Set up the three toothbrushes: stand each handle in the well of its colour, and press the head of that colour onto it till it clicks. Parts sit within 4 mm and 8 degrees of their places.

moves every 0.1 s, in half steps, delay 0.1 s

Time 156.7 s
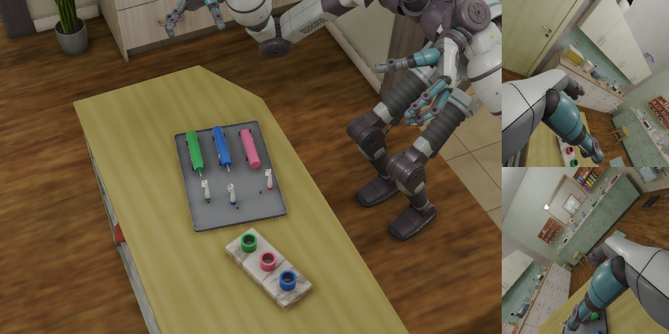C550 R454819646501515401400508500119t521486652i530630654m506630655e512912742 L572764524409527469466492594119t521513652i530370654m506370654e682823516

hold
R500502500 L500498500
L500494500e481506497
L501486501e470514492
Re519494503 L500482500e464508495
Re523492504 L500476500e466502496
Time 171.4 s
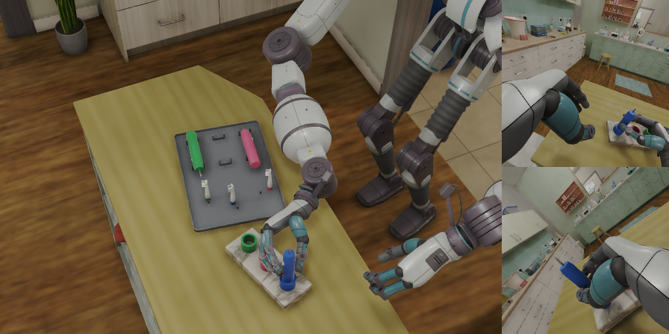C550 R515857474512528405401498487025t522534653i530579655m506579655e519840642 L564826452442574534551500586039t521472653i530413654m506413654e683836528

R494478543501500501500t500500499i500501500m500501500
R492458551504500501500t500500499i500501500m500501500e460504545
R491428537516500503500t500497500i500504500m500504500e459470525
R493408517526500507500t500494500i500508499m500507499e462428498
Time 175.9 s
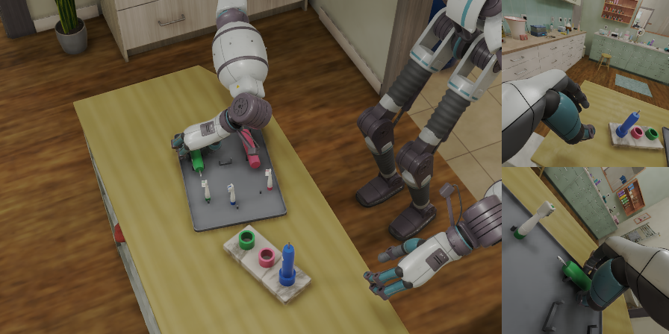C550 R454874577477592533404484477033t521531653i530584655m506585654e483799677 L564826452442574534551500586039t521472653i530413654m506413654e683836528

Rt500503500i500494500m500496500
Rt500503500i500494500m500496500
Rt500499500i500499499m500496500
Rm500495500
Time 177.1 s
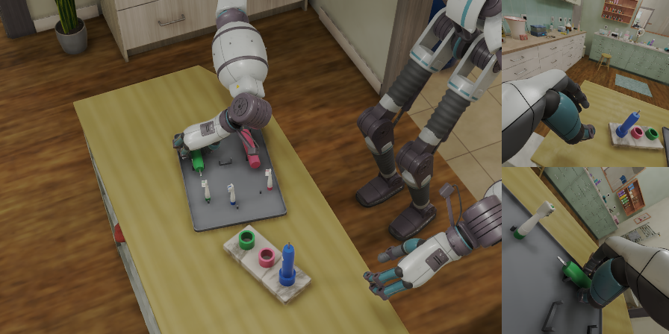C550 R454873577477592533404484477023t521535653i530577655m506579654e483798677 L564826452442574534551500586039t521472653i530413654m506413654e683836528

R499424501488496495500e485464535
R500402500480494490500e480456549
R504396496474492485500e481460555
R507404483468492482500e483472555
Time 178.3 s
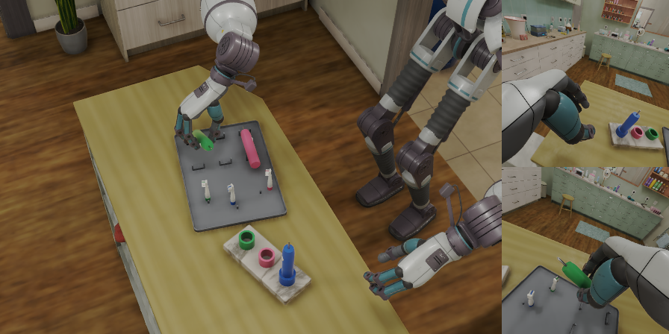C550 R464840556507597476406499466023t521535653i530577655m506579654e477796694 L564825452442574534551500586039t521472653i530413654m506413654e683836528

R527492436465490482500e504544498
R529494437463490481500e505546497
R527494436463490481500e507548495
R527494436463490481500e509550490
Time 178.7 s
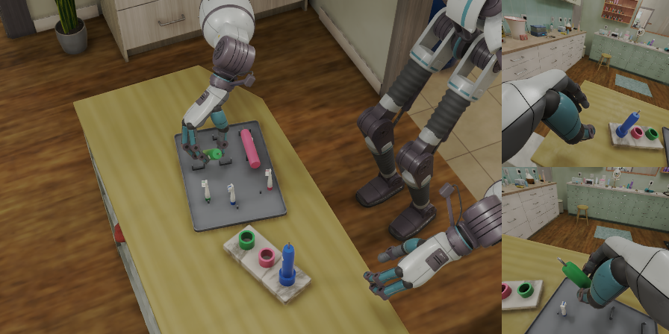C550 R470838542521587455409501459023t521535653i530577655m506579654e478804693 L564826452442574534551500586039t521472653i530413654m506413654e683835528

R529494435463490481500e512552484
R527496436465490479500
R529498435466490481500
R531502432465490482500
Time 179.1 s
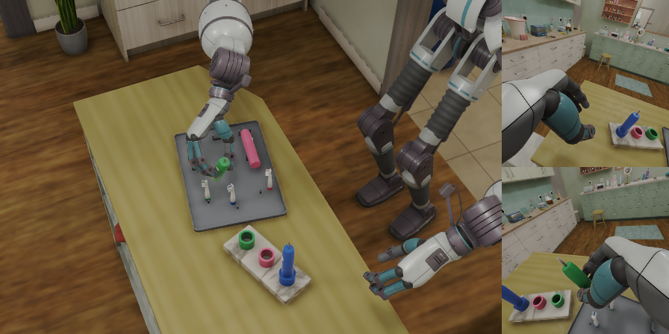C550 R476836528536570438412503452023t521535653i530577655m506579654e481814688 L564826452442574534551500586039t521472653i530413654m506413654e683836528

R534510429465490482500e526562464
R538526430468492482500e530562460
R537536431471494485500e534560455
R536546438477496487500
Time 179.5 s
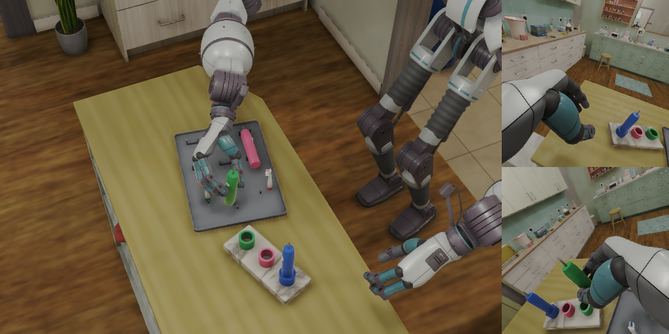C550 R483837514548550428416502446023t521535653i530577655m506579654e487825680 L564826452442574534551500586039t521472653i530413654m506413654e683836528

R535550445482496490500
R527542460487498494500
R518530473493498496500
R509516490
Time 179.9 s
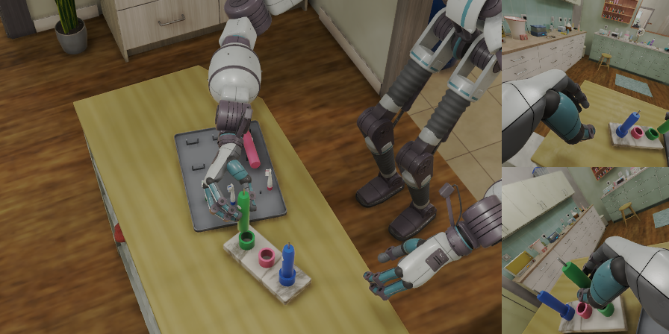C550 R489845503552538424418500443023t521535653i530577655m506580654e493833674 L564826452442574534551500586039t521472653i530413654m506413654e683836528

R504504496
hold
hold
hold
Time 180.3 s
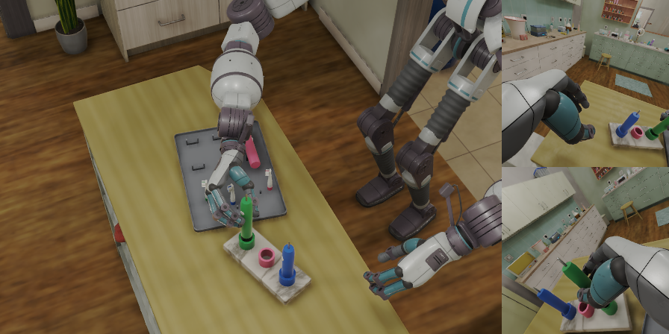C550 R490847502553538424418501443023t521535653i530577655m506580654e493833673 L564826452442574534551500586039t521472653i530413654m506413654e683836528

R500504500
R500508500t503515496
R500512500501500499500
R499512499
R499512499
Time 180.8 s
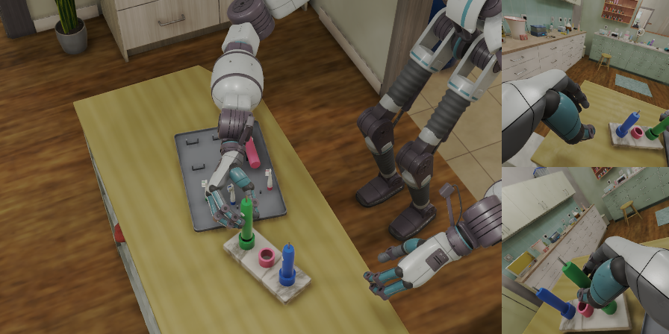C550 R490848502553538424418501443023t521535653i530577655m506579654e493834673 L564826452442574534551500586039t521472653i530413654m506413654e683836528

R500510500
R500510500
R500510500
R500512500
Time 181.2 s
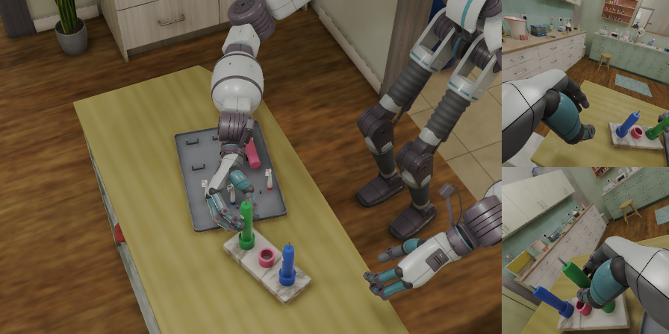C550 R490850502553538424418502443023t521535653i530577655m506579654e494835672 L564826452442574534551500586039t521472653i530413654m506413654e683836528

R500512500
R500510500e501500501
R500510500e501500501
R500510500e501502501
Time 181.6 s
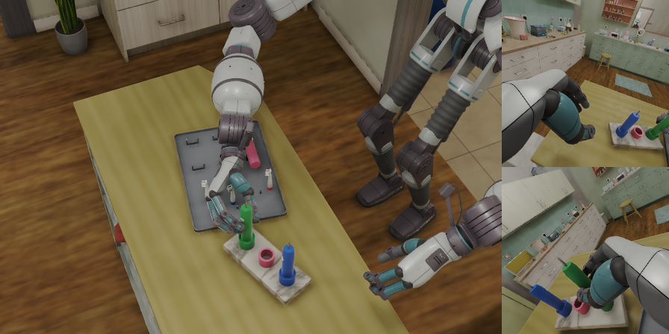C550 R490853502553538424418502443023t521535653i530577655m506579654e494835672 L564826452442574534551500586039t521472653i530413654m506413654e683835528

R500512500e501506501
R500510500e503504500
R500510500e503504500
R500510500e503504500
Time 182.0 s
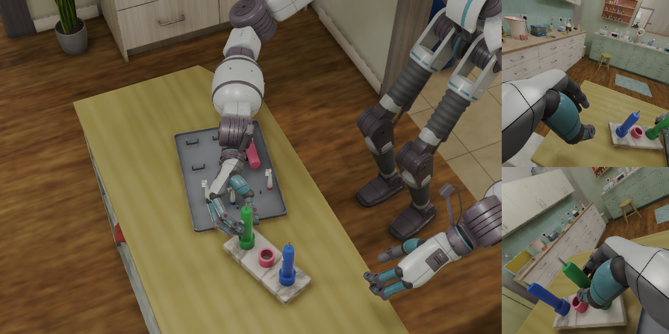C550 R490855502553538424418502443023t521535653i530577655m506579654e495836672 L564826452442574534551500586039t521472653i530413654m506413654e683835528

R500512500e501504501
Re500502500
hold
hold
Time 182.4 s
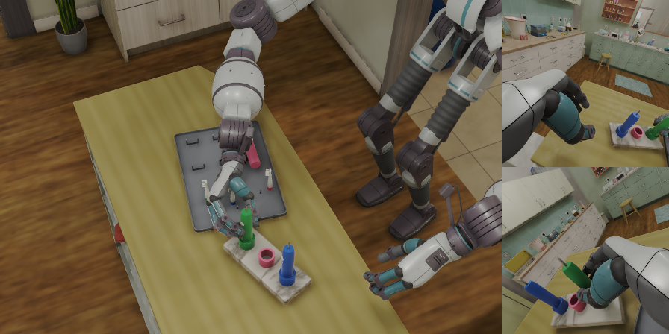C550 R490857502553538424418502443023t521535653i530577655m506579654e495837672 L564826452442574534551500586039t521472653i530413654m506413654e683836528

hold
Rt501508499i500494499m500498500 L494502510499502499500
R499500501t501500500i500499500m500499500 L487506523496504496500
Rt500499500i500501500m500501500 L474510544490506494500
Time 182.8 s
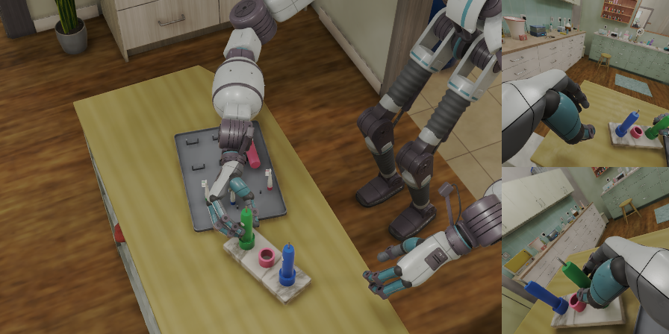C550 R490857502553538424418502443024t521534653i530578655m506580654e495837672 L563826454443575534552501586039t521472653i530413654m506413654e683836528

L465512560487508491500
R500498503t500500499i500501500m500502500 L454516579482512490500
R499498504t500499500i500501500 L447520590481514488500
R494496510t500495500i500505500m500505500 L443522597481514486500
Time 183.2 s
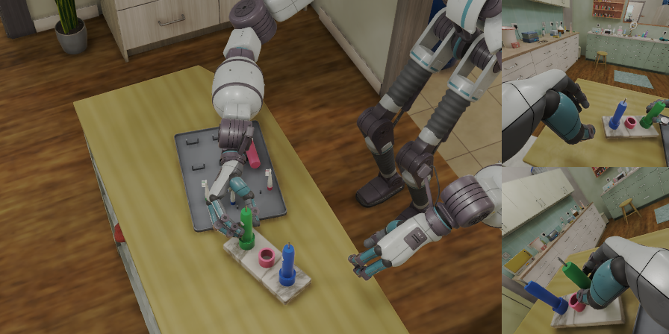C550 R490857503553538424418502443027t521533653i530579655m506582654e495837673 L554830469451583528558507581039t521472653i530413654m506413654e684838529

R486492519t500494500i500509499m500505500 L443520597481514486500
R471484536t500496500i500507499e475478534 L443520597479514487500
R458474548503498503500t501499500i500504500m500502500e464460543 L445522598479514487500
R441456552509492508500m500501500e461442541 L445520598479514487500
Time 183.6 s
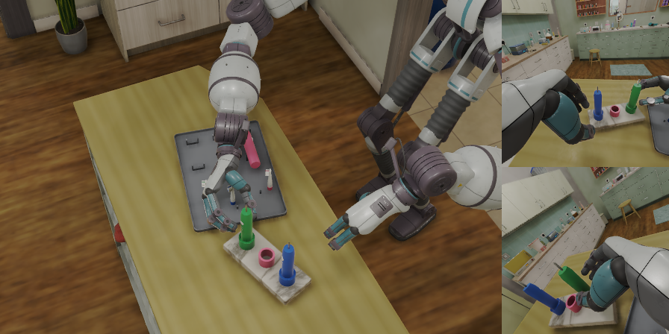C550 R485854509553539424418501443039t521528653i530587654m506586654e490833679 L544835488462590520566512574039t521472653i530413654m506413654e680840529

R431444548516484515500e463430529 L445520598481514486500
R422432543520480520500e468422512 L445522595481514486500
R419430540523478523500 L445524595481514486500
R417424539523476523500 L443522597479516487500
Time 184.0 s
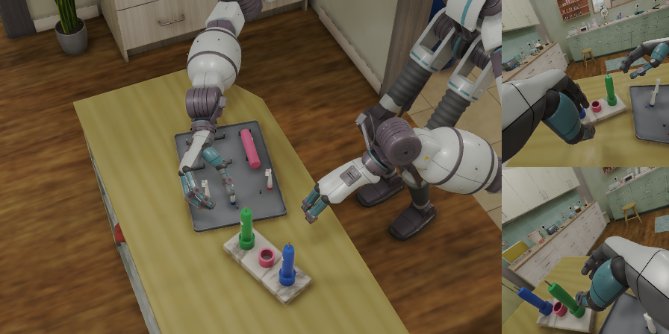C550 R469842519556554437425499434039t522528653i530588655m506587654e484819683 L533840507473596509574515565039t521472653i530413654m506413654e670842529

R420426539523476523500 L443522597479516487500
R427434537521480521500 L445522598481514486500
R439442529518482519500 L445522598481514486500
R455458521514488515500 L445524598481514486500
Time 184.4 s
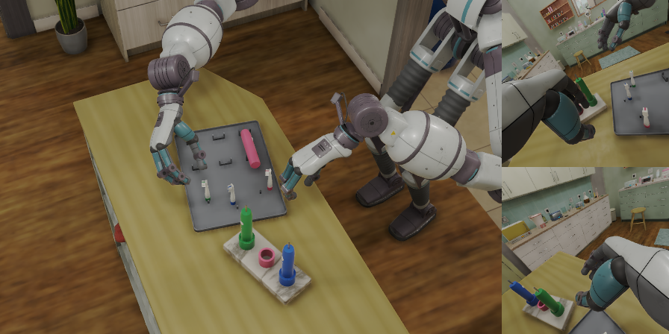C550 R455829527555570454436500423039t522528653i530588655m506587654e483807678 L522844527483598498582516555039t521472653i530413654m506413654e655846530

R470474513509492511500 L445524598479514487500
R485488508 L444524600479514487500
Re500486497 L444524600479514487500e409506518
L445522598481514486500
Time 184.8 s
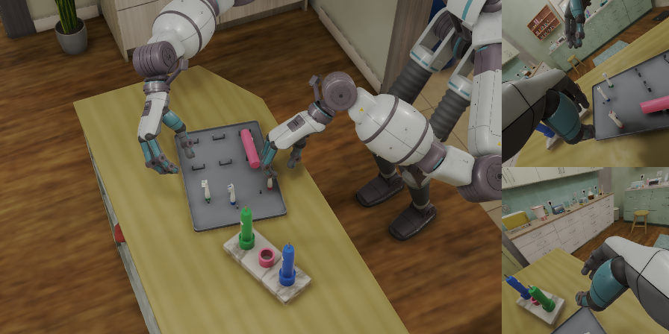C550 R451825529554574459439500421039t522528653i530588655m506587654e484803676 L511849547491598484589515544039t521472653i530413654m506413654e637849533

L445522598481514486500
L445524598481514486500
L445526598479514487500
L445526598479514487500e406496537
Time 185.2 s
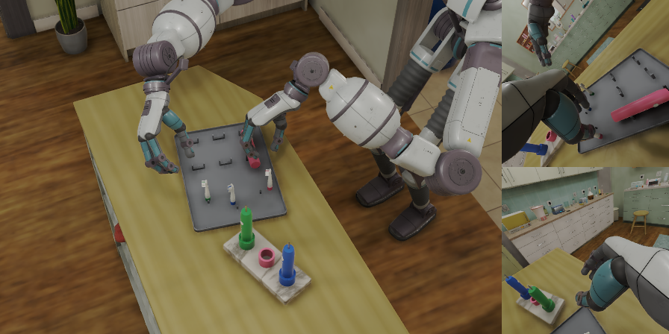C550 R451825529553574459439500421039t522528653i530588655m506587654e483803676 L500854566499596471594511533039t521472653i530413654m506413654e617850539

L449528597479514487500e412494539
L463534584484512488500e431500535
L480540568488508492500
L497538543
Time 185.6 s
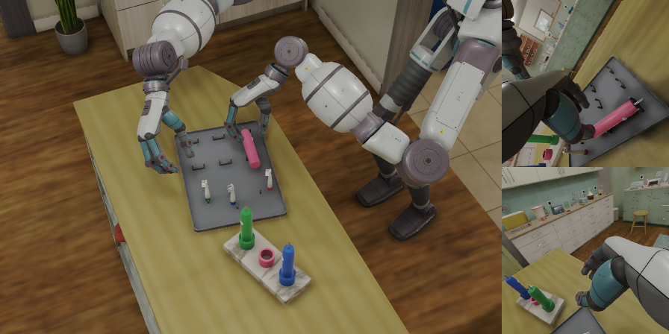C550 R451825529553574459439500421039t522528653i530588655m506587654e483803676 L492861583504591459597507524039t521472653i530413654m506413654e603850547

L507528522499502499500
L509516505
hold
L500500500
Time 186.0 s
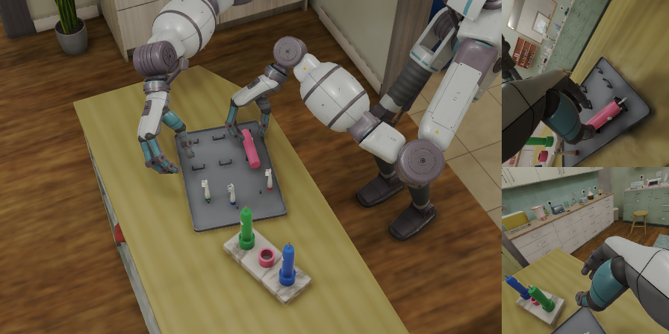C550 R451825529553574459439500421039t522528653i530588655m506587654e483803676 L494865585504591458597507523039t521472653i530413654m506413654e603852548

hold
hold
hold
L500508500
L500518500
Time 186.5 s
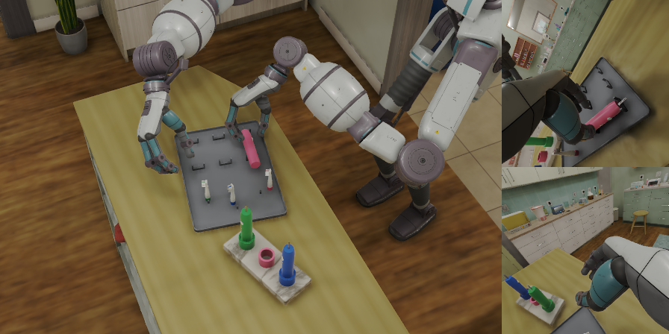C550 R451825529553574459439500421039t522528653i530588655m506587654e483803676 L493865586504591459597507523039t521472653i530413654m506413654e603852548

L499530501
L499536501
L499538501501502501500
L497534500
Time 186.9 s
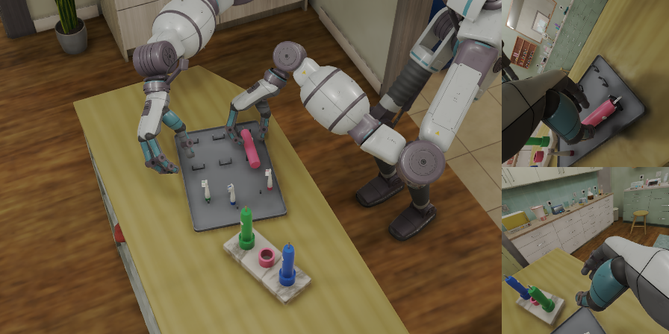C550 R451825529553574459439500421039t522528653i530588655m506587654e483803676 L493871586504591459597506523039t521472653i530413654m506413654e605855549

L497528500e508506499
L499522501
L500512500
hold
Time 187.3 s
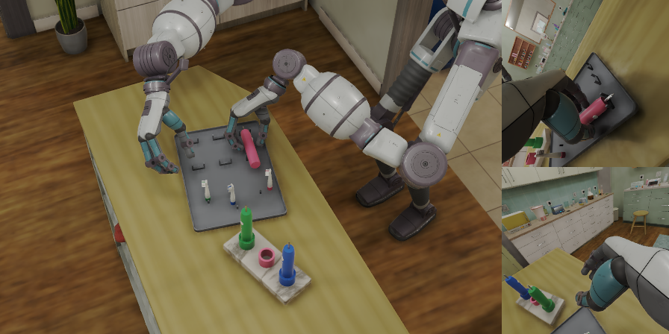C550 R451825529553574459439500421039t522528653i530588655m506587654e483803676 L493876586503591459597507523039t521472653i530413654m506413654e607857549

hold
Lt500499500i500501500m500502500
Lt500495500i500504500m500505500
hold
Li500504500m500505500
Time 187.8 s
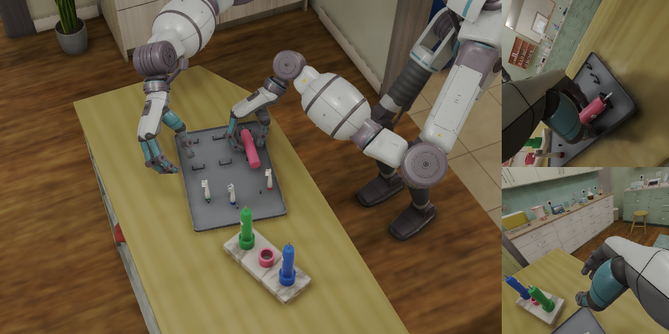C550 R451825529553574459439500421039t522528653i530588655m506587654e483803676 L493876586503591459597507523033t522469653i530415654m506416655e607857549

Lt500497500i500504500m500505500
Lt500497500i500504500m500505500
Lt500496500i500504500m500501500
Lt500501500i500501500
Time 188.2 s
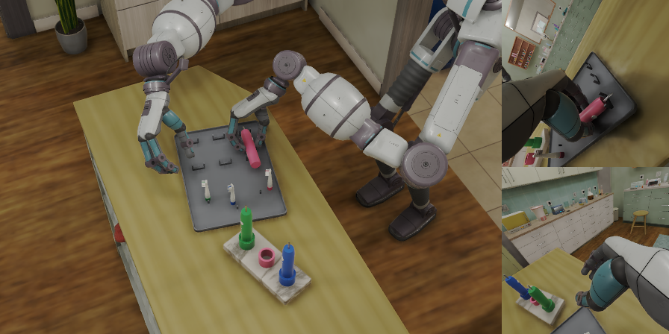C550 R451825529553574459439500421039t522528653i530588655m506587654e483803676 L493876586503591459597507523026t522466653i530420654m506420655e607857549

Lt500495499i500502499m500503499
Lt501490497i500506498m500505498
Lt501485496i500508498m500506498
L500488500i500508498m500506498
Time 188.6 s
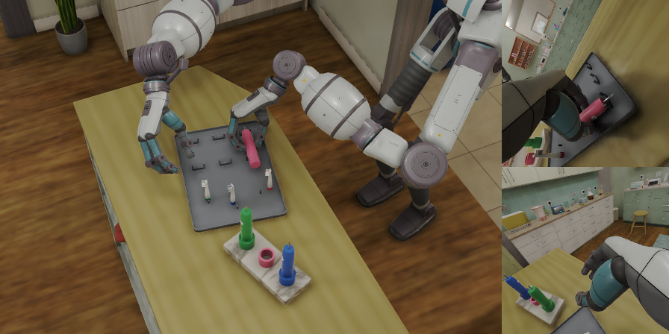C550 R451825529553574459439500421039t522528653i530588655m506587654e483803676 L493877586503591459597507523024t522465653i530421654m506420655e607857549

L500472500499498501500
L501446499502494507500i500509498m500507498
L503428500505490512500m500506498
L504412496507484519500e490482494
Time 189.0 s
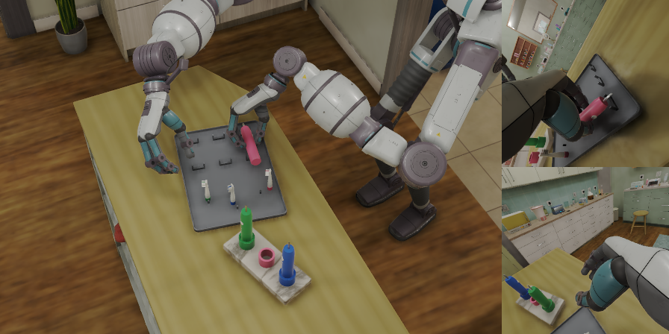C550 R451825529553574459439500421039t522528653i530588655m506587654e483803676 L493869586501592460596510525023t522464653i530421654m506421655e605855549

L505406491510480525500e491484495
L506412481510476528500e500492494
L508430473510476528500e508502497
L509448463509476529500e521508494
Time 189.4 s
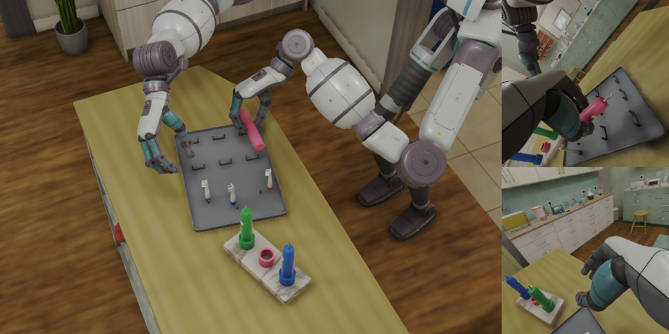C550 R451825529553574459439500421039t522528653i530588655m506587654e483803676 L493852584490594466589524540023t522464653i530421654m506421655e605853548

L510464453510476531500e532514491
L511478446512476529500e542520492
L512488441510476528500e546524493
L512490438509476529500e547524496
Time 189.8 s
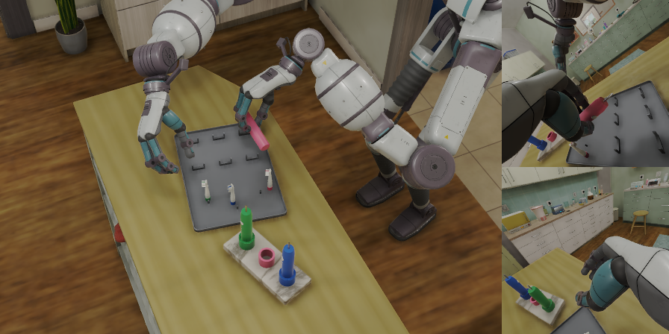C550 R451825529553574459439500421039t522528653i530588655m506587654e483803676 L495845574476593471574536556023t522464653i530421654m506421655e613857546

L512494438509476529500e547526499
L512494438510476531500e545524500
L511492440510476531500e540524503
L512494438510476531500e537526506
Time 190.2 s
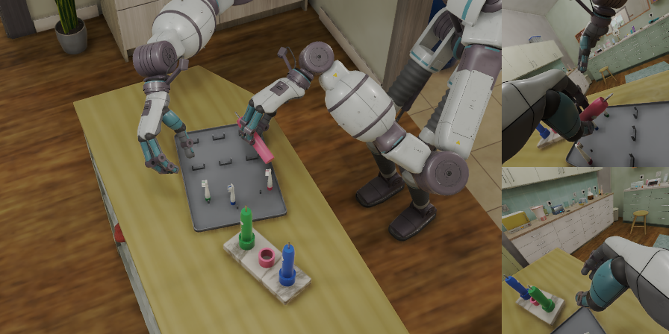C550 R451825529553574459439500421039t522528653i530588655m506587654e483803676 L496843562462589473555545571023t522464653i530421654m506421655e622862546

L511492440509476529500e533524508
L511494440509476529500e529522510
L511494440510476528500e525522511
L511494440512476529500e522524514
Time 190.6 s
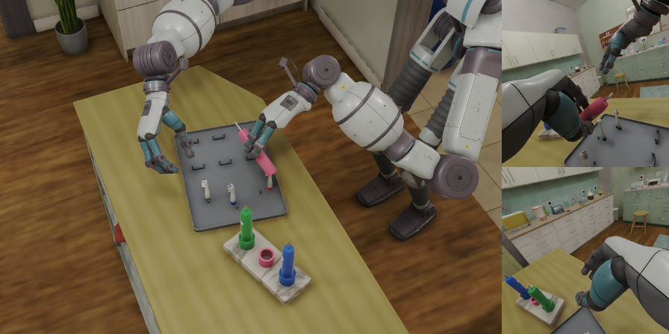C550 R451825529553574459439500421039t522528653i530588655m506587654e483803676 L498841549449581472532548581023t522464653i530421654m506421655e628867548

L511492440510474531500e518524516
L511494443510474531500e515524516
L511494443509476529500e511522518
L509494441509476529500e507522519
